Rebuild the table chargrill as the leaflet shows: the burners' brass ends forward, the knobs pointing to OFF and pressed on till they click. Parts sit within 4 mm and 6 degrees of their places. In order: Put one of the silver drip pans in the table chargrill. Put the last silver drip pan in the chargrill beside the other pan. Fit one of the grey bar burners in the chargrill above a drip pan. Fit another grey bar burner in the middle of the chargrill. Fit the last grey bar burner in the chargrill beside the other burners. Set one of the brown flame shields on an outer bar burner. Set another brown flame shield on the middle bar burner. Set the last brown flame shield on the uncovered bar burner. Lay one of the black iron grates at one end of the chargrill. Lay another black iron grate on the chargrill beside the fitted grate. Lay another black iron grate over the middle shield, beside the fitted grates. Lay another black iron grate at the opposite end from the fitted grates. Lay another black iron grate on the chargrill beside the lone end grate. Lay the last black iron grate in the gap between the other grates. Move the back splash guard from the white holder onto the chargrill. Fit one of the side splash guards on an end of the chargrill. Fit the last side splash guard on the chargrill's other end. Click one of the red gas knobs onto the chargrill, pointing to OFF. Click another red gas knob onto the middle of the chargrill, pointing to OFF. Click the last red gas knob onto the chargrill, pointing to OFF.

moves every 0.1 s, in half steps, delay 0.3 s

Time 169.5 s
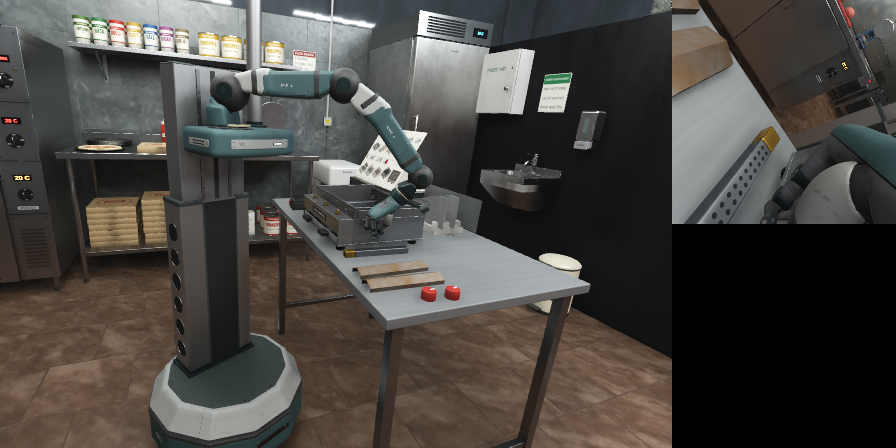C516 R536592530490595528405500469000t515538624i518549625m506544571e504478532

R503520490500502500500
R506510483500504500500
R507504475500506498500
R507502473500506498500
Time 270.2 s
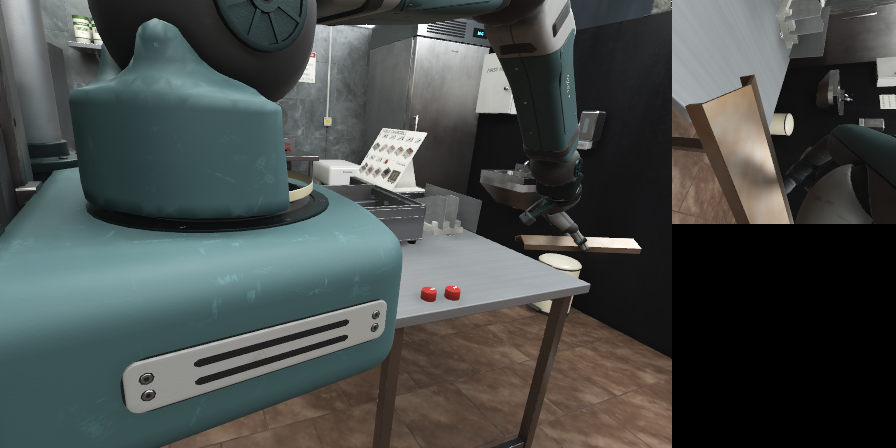C516 R629556432565576492512500599033t514513624i515578625m506545562e541460360

R496494498500500500500 B449497564
B447497569
R498496500 B448497567
B451497563
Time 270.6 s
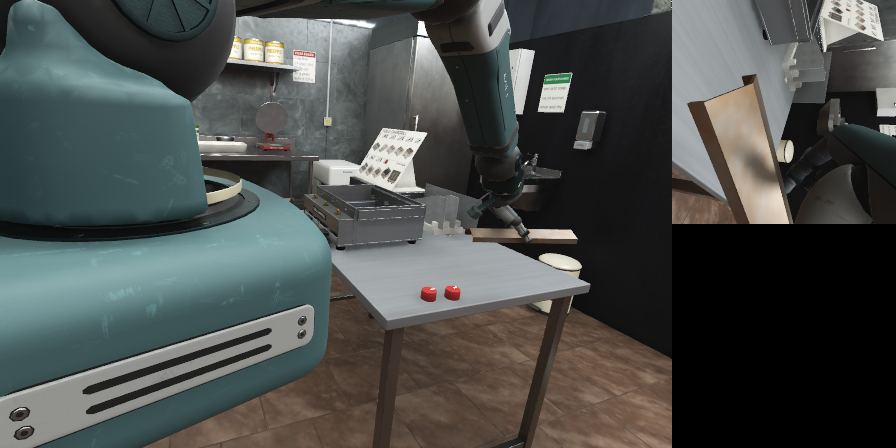C516 R599555444565576500500500600033t515513624i515577625m506545562e521460361

B457498556
B467499543
R502500500 B478499528
R506502501 B490500514
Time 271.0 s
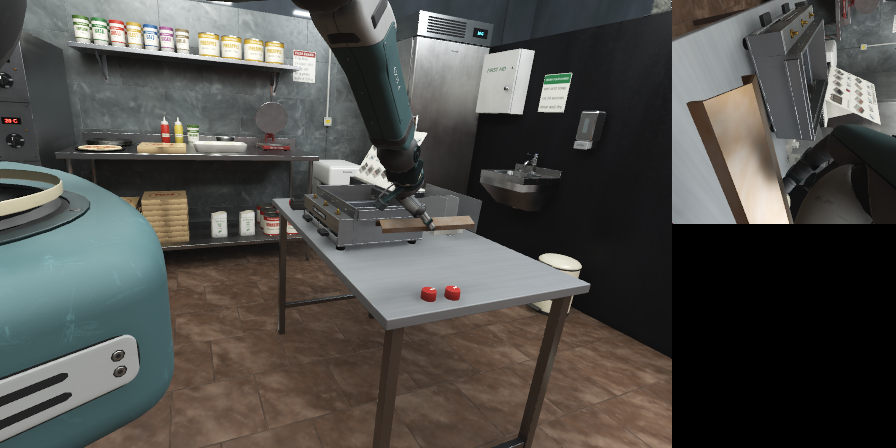C516 R548555454564576513479500598033t515513624i515577625m506545562e489460357

R506502499 B502500505
B512500508
B520500515
B528500523
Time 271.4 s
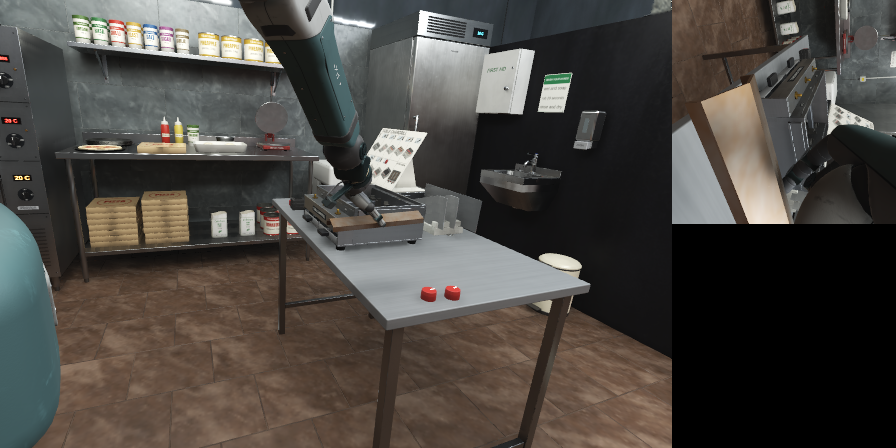C516 R525555454563576519471500596033t515513624i515577625m506545562e475460353

R498498502 B535501529
B542501534
R498498502 B549502536
B555502540
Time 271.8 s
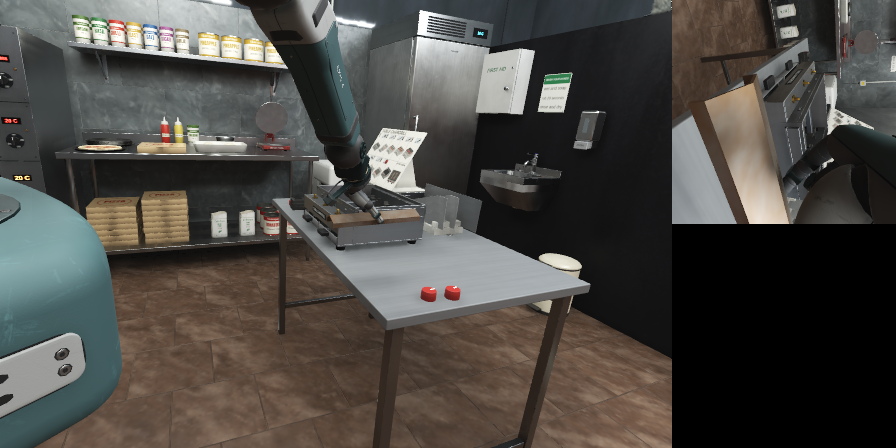C516 R524555464562576521468500595033t515513624i515577625m506545562e477460361

B560502543
B565503545
B568503549
B570503550
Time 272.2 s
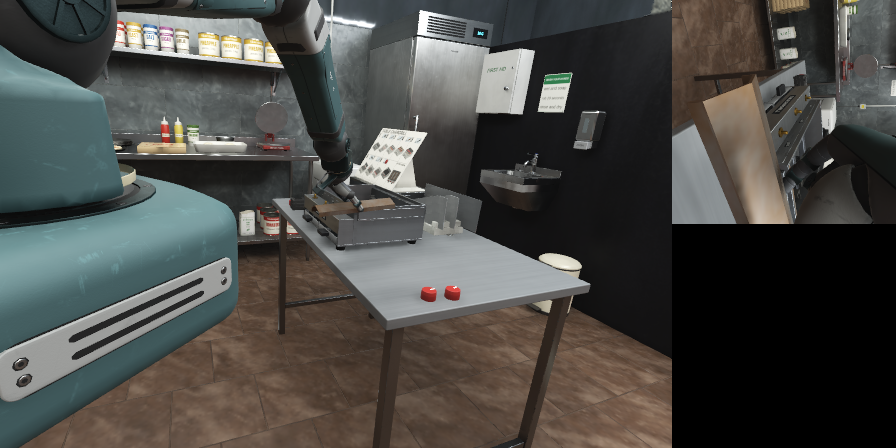C516 R512555490559576528457500590033t515513624i515577625m506545562e477460382

B571503550
R498498500 B571504551
B570504550
B569503547
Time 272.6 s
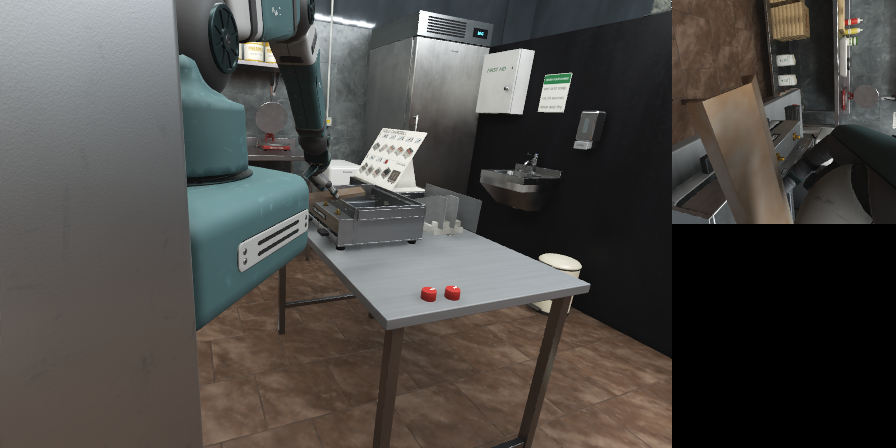C516 R495555524555576536445500583033t515513624i515577625m506545562e475460412

B565503544
B561503544
B557503540
R500496498 B551502535
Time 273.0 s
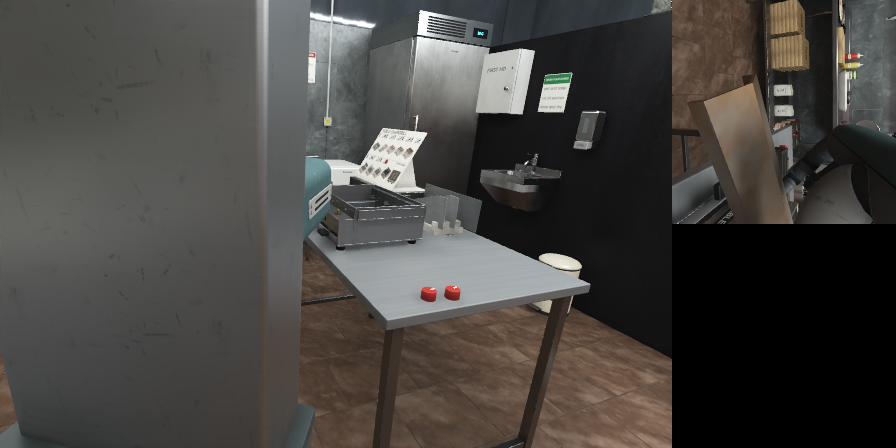C516 R471555556548576544433500574033t515513624i515577625m506545562e468461443

B545502530
B538501526
B530501520
B522501515
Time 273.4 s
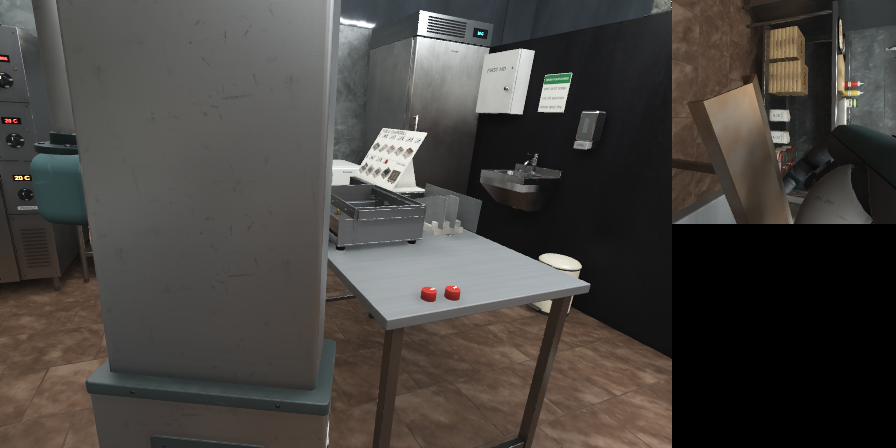C516 R447556580543576549424500565033t515513624i515577625m506545562e459460467

R502496496 B514501510
hold
hold
hold
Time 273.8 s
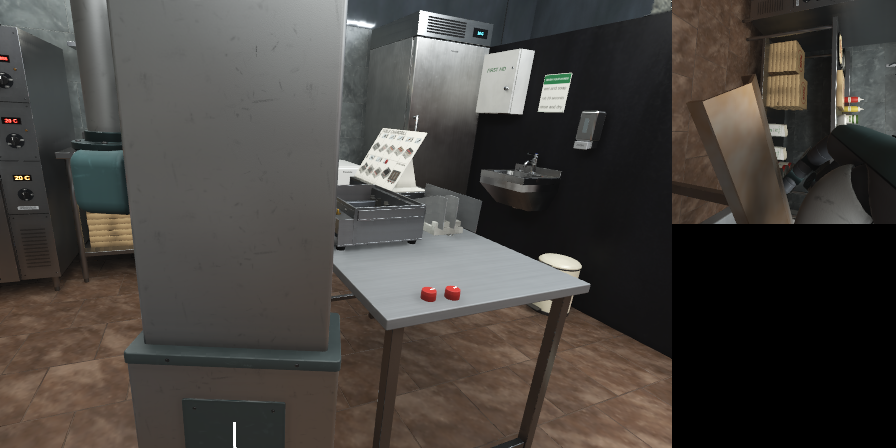C516 R434556591539576552420500560033t515513624i515577625m506545562e453460479

hold
hold
hold
hold
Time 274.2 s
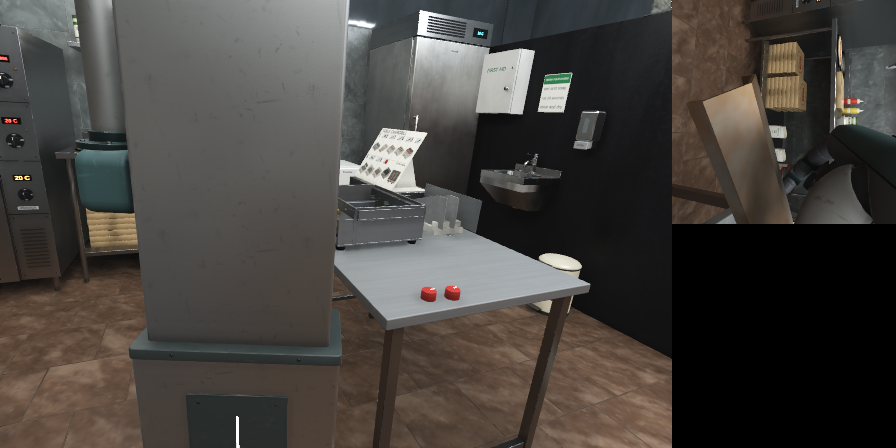C516 R433555592539576552420500560033t515513624i515577625m506545562e453460481

R520498500500504500500 B500500500
R544498503500508500500
R568498505500510502500
R582498505500514502500
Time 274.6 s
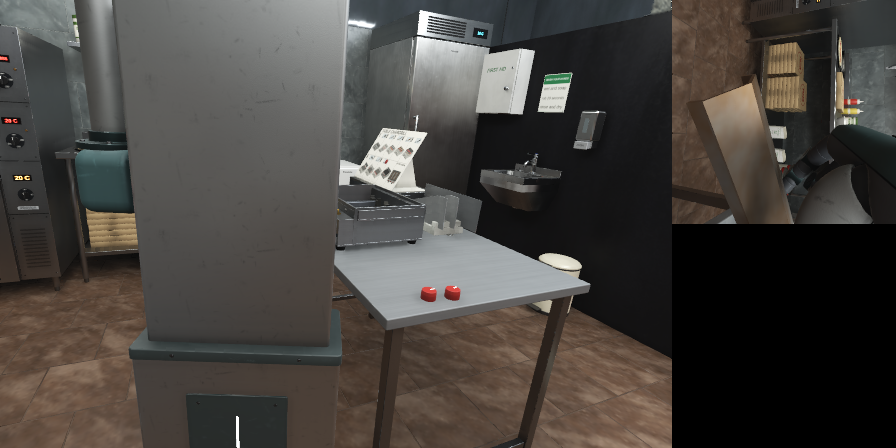C516 R433555592539576552420500560033t515513624i515577625m506545562e453460481

R594496506498516502500
R600496507498516500500
R602496507500516500500
R602498507500516502500
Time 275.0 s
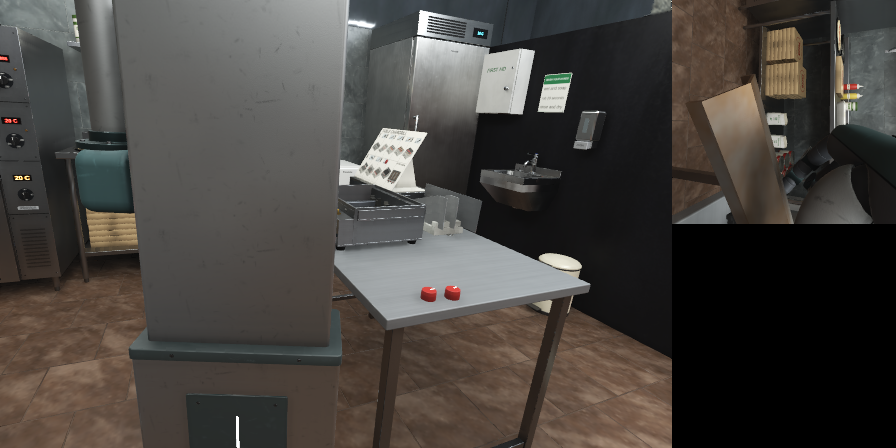C516 R446555593542576549424499566033t515513624i515577625m506545562e458459481

R604498507500516502500
R604498503500516502500
R603498497500516502500
R602498491498516502500
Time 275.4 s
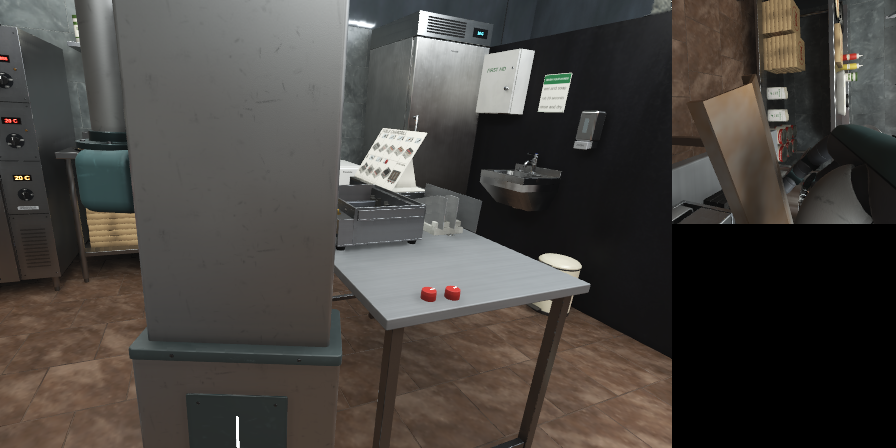C516 R467555595547577543433499574033t515513624i515577625m506545562e467459482

R602496487498516502500
R602496483500516502500
R603498481500516500500t500531493
R601498481500516500500
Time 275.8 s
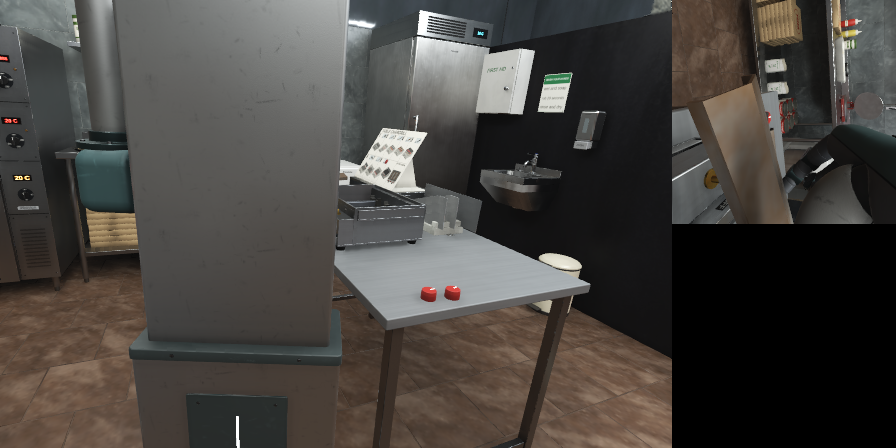C516 R489555594551578536442499582033t515513624i515577625m506545562e476460482

R601498481500516502500
R599498481500516502500
R588506483500514502500
R572516486500512500500
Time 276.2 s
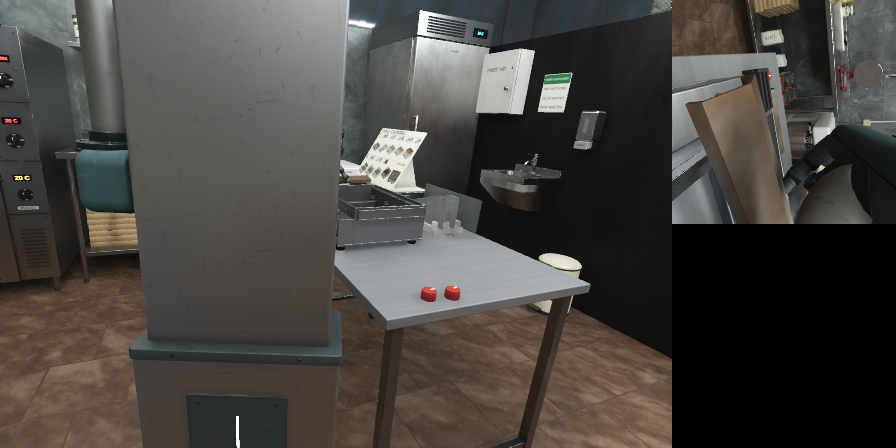C516 R511555591554579530453499588033t515513624i515577625m506545562e486460481

R543526491
R519528496500504500500
R504518498
hold
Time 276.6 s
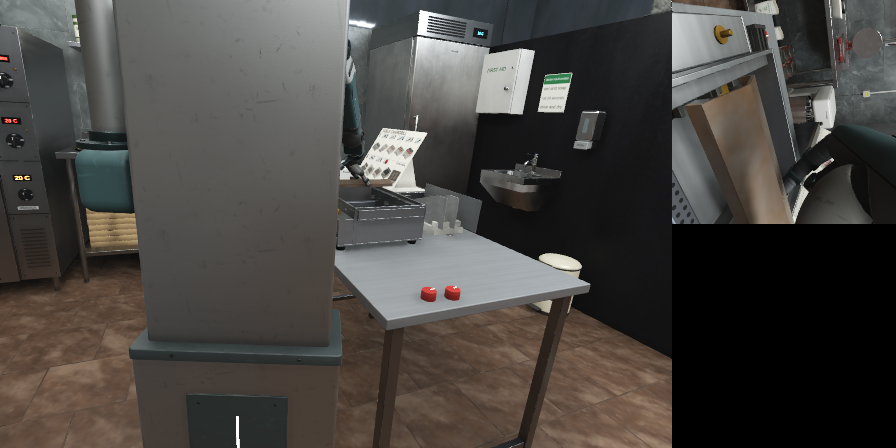C516 R529557587556580524463499593033t514513624i515577625m506545562e493463480

hold
hold
Rt503531493
R500504500
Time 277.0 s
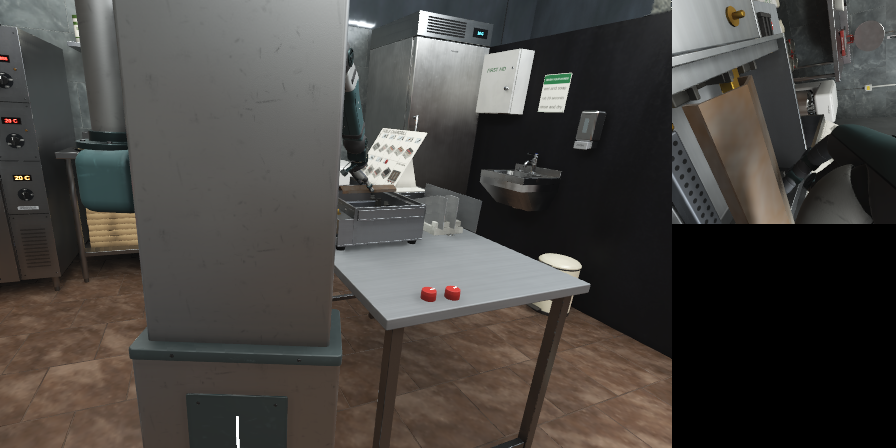C516 R532562587556580523464499593033t514513624i515577625m506545562e495466481

R500518502498500500500
R500534502
R500548500
R498548500
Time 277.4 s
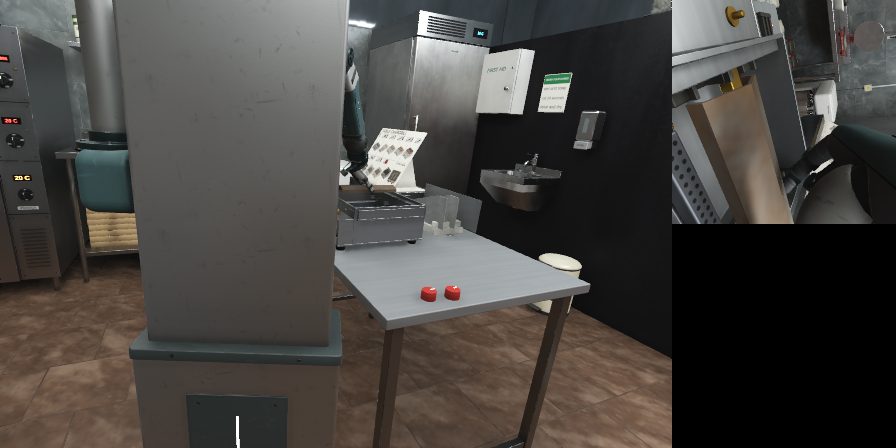C516 R532562587556580523464499593033t515513624i515577625m506545562e495466481

R498538500500500500500
R498530500
R500522500
R500516498
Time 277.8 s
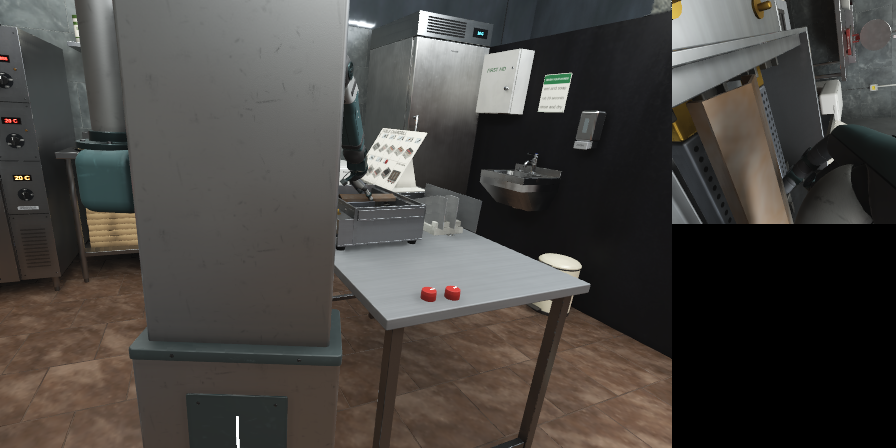C516 R532571587556580522464499593033t515513624i515577625m506545562e495474482

hold
R498506498
hold
hold
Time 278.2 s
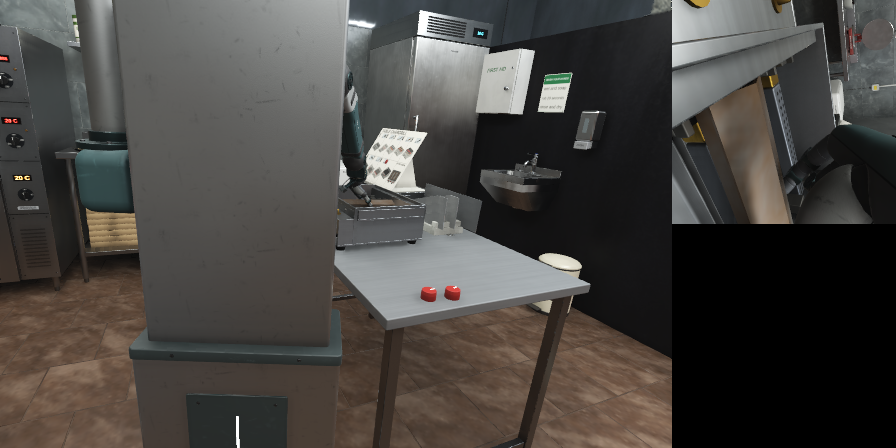C516 R532576587556580522464499593033t515513624i515577625m506545562e495479483

R500496498
R500488498
R500480500
R498476500
R498484500
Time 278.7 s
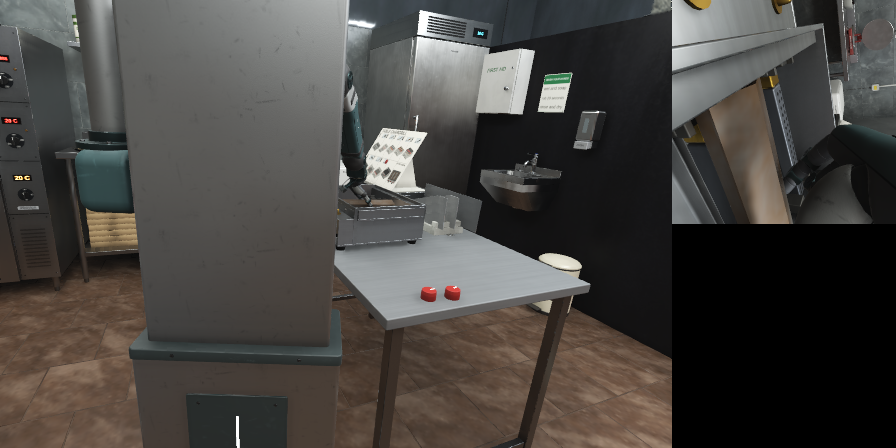C516 R532576587556580522464500593033t515513624i515577625m506545562e495478483

hold
hold
hold
R500502498500498498500
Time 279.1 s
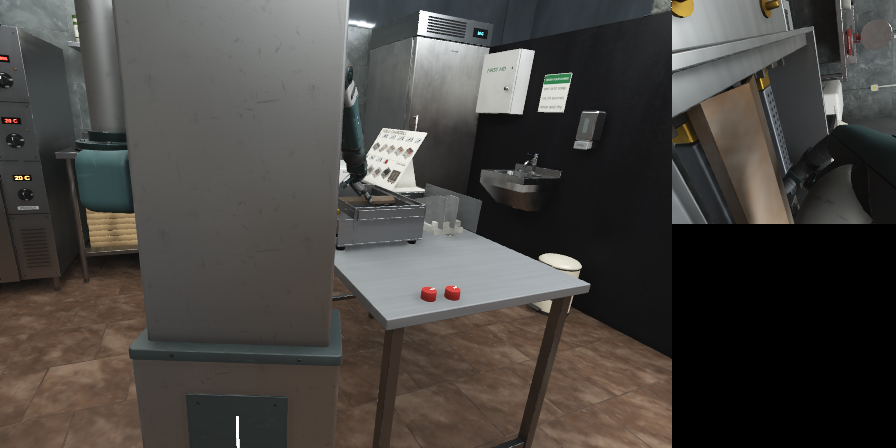C516 R532573587556580522464500593033t515513624i515577625m506545562e495475482

R502508498500498496500
R502512498
R500512500
R498512500
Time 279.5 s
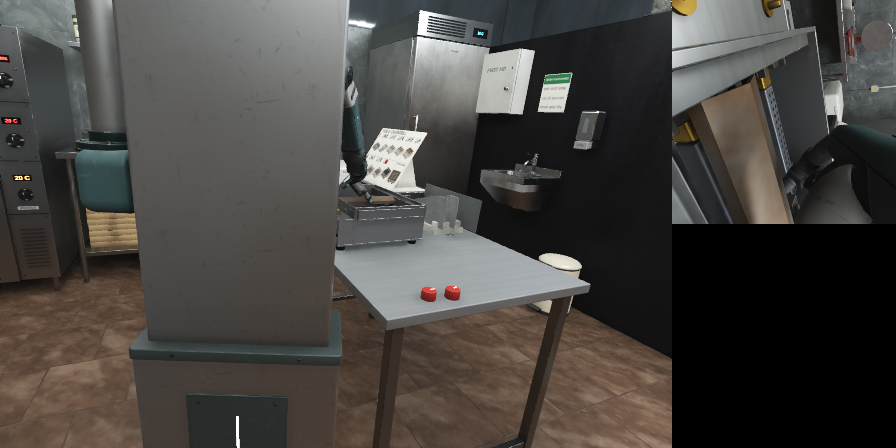C516 R532573587556580522463500593033t515513624i515577625m506545562e495476482

R498512500
hold
R500500500
hold
